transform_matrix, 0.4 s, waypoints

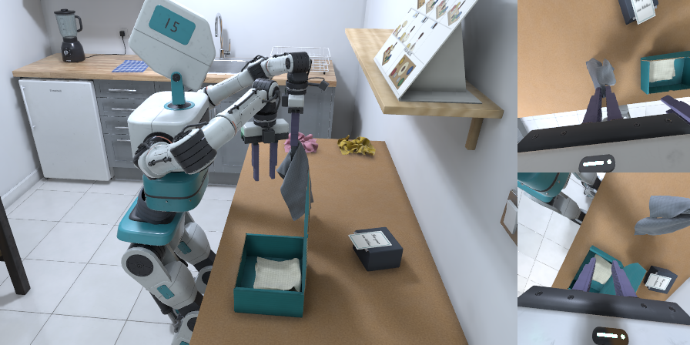R 370 -197 1082, 0 0 -100, 93 37 0, 38. L 454 -16 1118, 0 0 -100, 0 -100 0, 11. Base. Camera 458 -1298 1673, -8 88 -47, 100 10 0
right matrix: -0.375 0.927 -0.001 0.370 0.927 0.375 0.002 -0.197 0.002 0.000 -1.000 1.082; gripper: 0.038
left matrix: 1.000 0.002 -0.001 0.454 0.002 -1.000 -0.002 -0.016 -0.001 0.002 -1.000 1.118; gripper: 0.011
base: 0.000 0.000 0.000

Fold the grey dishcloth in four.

left matrix: 1.000 0.002 -0.001 0.454 0.002 -1.000 -0.002 -0.012 -0.001 0.002 -1.000 1.114; gripper: 0.007
